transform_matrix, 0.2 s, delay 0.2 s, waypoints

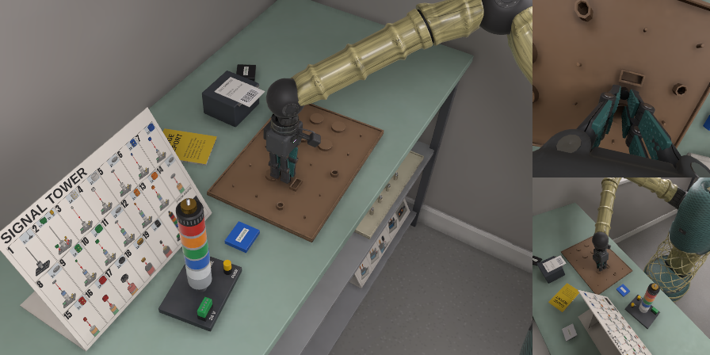R 831 -119 34, 1 1 -100, 0 100 1, 15. Base. Camera 307 757 1122, 37 -57 -74, -84 -54 0
matrix: -1.000 -0.002 0.007 0.831 -0.002 1.000 0.010 -0.119 -0.007 0.010 -1.000 0.034; gripper: 0.015
base: 0.000 0.000 0.000

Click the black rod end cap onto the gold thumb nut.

matrix: -1.000 0.010 0.006 0.831 0.010 1.000 0.009 -0.118 -0.006 0.009 -1.000 0.062; gripper: 0.008
base: 0.001 0.000 0.000
